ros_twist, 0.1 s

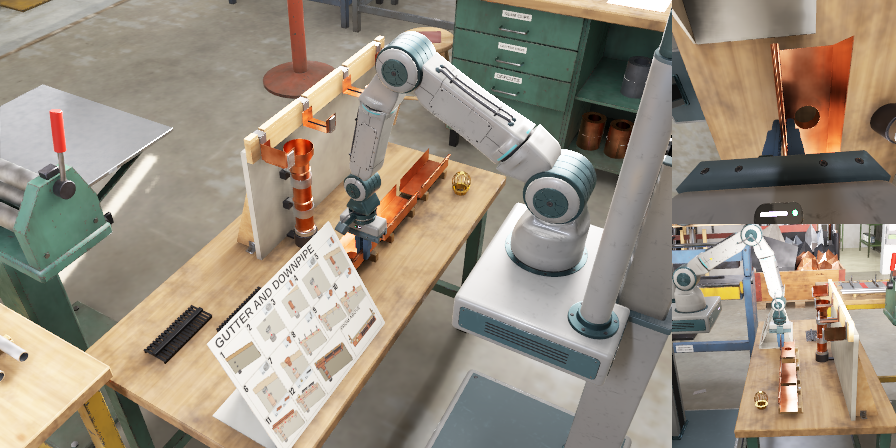R 503 -7 78, 0 0 -100, 100 0 0, 7. Base. Camera -133 1072 1211, 43 -64 -64, -85 -53 -4

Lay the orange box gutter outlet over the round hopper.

twist: {linear: {x: 0.000, y: 0.000, z: 0.038}, angular: {x: 0.00, y: 0.00, z: 0.00}}
gripper: {position: 0.000}
cmd_vel: {linear: {x: 0.000, y: 0.000}, angular: {z: 0.00}}
